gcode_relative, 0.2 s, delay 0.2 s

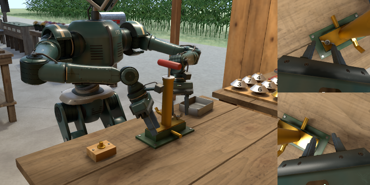R 552 -103 920, 37 28 -89, 61 -79 0, 48. L 511 74 920, 37 -29 -88, -62 -78 -1, 48. Base. Camera 1146 -706 1338, -71 63 -32, 66 75 1

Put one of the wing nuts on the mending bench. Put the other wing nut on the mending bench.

T1 G91 G1 X-8.8 Y6.8 Z0.2
T2 G91 G1 X4.4 Y-4.7 Z0.2
